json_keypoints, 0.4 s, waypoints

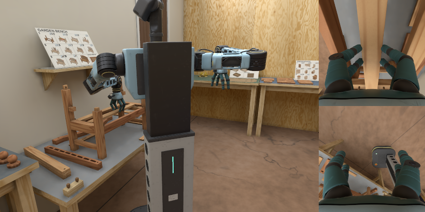R 218 -470 411, 0 0 -100, -100 0 0, 112, tips 19 -66 131, 19 66 131, -19 66 131, -19 -66 131. L 569 165 221, -1 -1 -100, 70 71 -2, 38, tips 19 26 130, 19 -28 131, -19 -28 131, -19 27 131. Base. Camera -915 273 648, 92 -27 -27, -28 -96 -3
{"right": {"points": [218.0, -469.7, 530.5, 283.8, -469.7, 410.5, 152.1, -469.7, 410.5], "thumb": [18.6, -65.9, 131.1], "index": [18.6, 65.7, 131.2], "middle": [-18.6, 65.8, 131.2], "ring": [-18.6, -65.8, 131.2]}, "left": {"points": [570.4, 166.8, 340.8, 589.3, 186.0, 220.3, 548.5, 144.7, 221.3], "thumb": [18.7, 26.5, 130.5], "index": [18.6, -27.9, 130.9], "middle": [-18.6, -27.7, 130.8], "ring": [-18.6, 26.7, 130.6]}, "base": [0.0, 0.0, 0.000]}

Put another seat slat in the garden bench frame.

{"right": {"points": [218.4, -468.5, 530.9, 284.2, -469.2, 410.8, 152.5, -468.8, 410.9], "thumb": [18.6, -65.8, 131.2], "middle": [-18.6, 65.7, 131.2], "ring": [-18.6, -65.7, 131.2]}, "left": {"points": [568.6, 165.3, 339.5, 584.1, 180.7, 219.5, 553.4, 149.6, 219.5], "thumb": [18.7, 1.0, 121.0], "index": [18.6, 11.0, 112.5], "middle": [-18.6, 11.0, 112.3], "ring": [-18.6, -10.8, 113.1]}, "base": [0.2, -0.1, 0.000]}
